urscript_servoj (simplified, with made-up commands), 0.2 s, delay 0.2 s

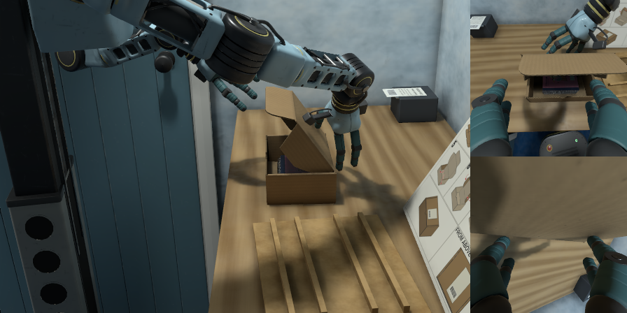R joints 58 11 -79 47 92 -55 -75, 553 -1 98, 2 51 -86, -16 85 50, 108, tips 18 -62 131, 19 62 131, -19 61 131, -19 -62 131. L joints -28 16 -35 140 -24 -64 115, 367 83 212, 73 -16 -66, -21 -98 0, 112, tips 19 66 131, 19 -66 131, -19 -66 131, -19 66 131. Torso joints 870. Base. Camera 189 -1175 610, 10 91 -40, 99 -13 -5
right: servoj([1.0055, 0.1993, -1.3779, 0.8226, 1.6068, -0.9540, -1.3160])
right: rq_move(7)
right: set_thumb([0.018, -0.062, 0.131])
right: set_index([0.019, 0.062, 0.131])
right: set_middle([-0.019, 0.061, 0.131])
right: set_ring([-0.019, -0.062, 0.131])
left: servoj([-0.4827, 0.2790, -0.6080, 2.4410, -0.4184, -1.1181, 2.0151])
left: rq_move(0)
left: set_thumb([0.019, 0.066, 0.131])
left: set_index([0.019, -0.066, 0.131])
left: set_middle([-0.019, -0.066, 0.131])
left: set_ring([-0.019, 0.066, 0.131])
set_torso([0.870])
set_base([0.000, 0.000, 0.0000])

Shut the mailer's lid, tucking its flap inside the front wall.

right: servoj([1.0054, 0.2036, -1.3804, 0.8328, 1.6032, -0.9521, -1.3110])
right: rq_move(8)
right: set_index([0.019, 0.061, 0.131])
right: set_ring([-0.019, -0.061, 0.131])
left: servoj([-0.2359, 0.0688, -0.6194, 2.2778, -0.2934, -1.4482, 1.8798])
left: rq_move(1)
left: set_index([0.019, -0.066, 0.132])
left: set_middle([-0.019, -0.067, 0.131])
